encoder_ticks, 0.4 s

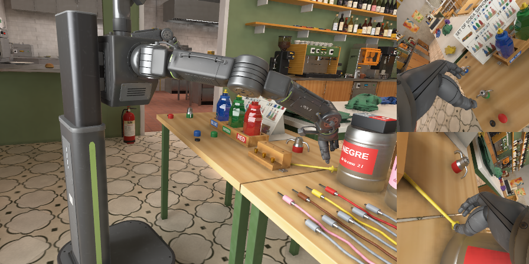R joints 85 72 -111 58 135 -34 -75, 546 -583 799, 16 -25 -96, 85 52 0, 26, tips 12 20 104, 20 59 105, 5 59 105, -8 34 55, -18 33 50. L joints 121 66 -106 100 96 -65 13, 543 300 1052, 0 0 -100, -93 36 1, 63, tips 13 -2 105, 20 -77 105, 5 -77 105, -8 -34 55, -18 -33 50. Torso joints 639. Base. Camera -359 -973 1123, 61 75 -28, 78 -62 5
3017,2870,783,2706,3578,1657,1195,26,12,20,104,20,59,105,5,59,105,-8,34,55,-18,33,50,3430,2802,841,3185,3144,1314,2199,63,13,-2,105,20,-77,105,5,-77,105,-8,-34,55,-18,-33,50,639,0,0,2048

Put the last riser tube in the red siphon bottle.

3005,2861,783,2695,3595,1663,1182,26,13,20,105,20,59,105,5,59,105,-8,34,55,-18,33,49,3430,2801,841,3185,3145,1313,2199,63,13,-2,105,20,-77,105,5,-77,105,-8,-34,55,-17,-33,50,638,0,0,2048
